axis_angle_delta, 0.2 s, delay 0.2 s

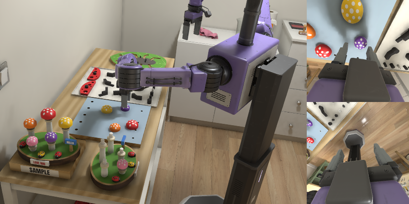R 397 -151 358, 0 0 -100, 0 -100 0, 94. L 499 212 71, -1 0 -100, 49 -87 0, 59. Camera -463 1342 983, 49 -70 -52, -79 -61 8

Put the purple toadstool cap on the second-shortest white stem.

right position: -0.1 0.1 0.1
left position: 0.8 -0.6 -0.1; rotation: -0.19 -0.98 0.00 0.5
